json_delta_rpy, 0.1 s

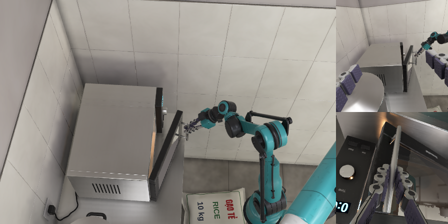R 384 -559 182, 66 5 -75, -8 100 0, 11. L 576 125 537, 6 -100 -7, -99 -7 12, 116. Camera 411 405 1968, 4 -51 -86, -100 -7 0

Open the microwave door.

{"right": {"position": {"x": -17.9, "y": 11.3, "z": 0.1}, "rotation": {"roll": 0.1, "pitch": -0.1, "yaw": -0.6}, "grip": 0.00}}
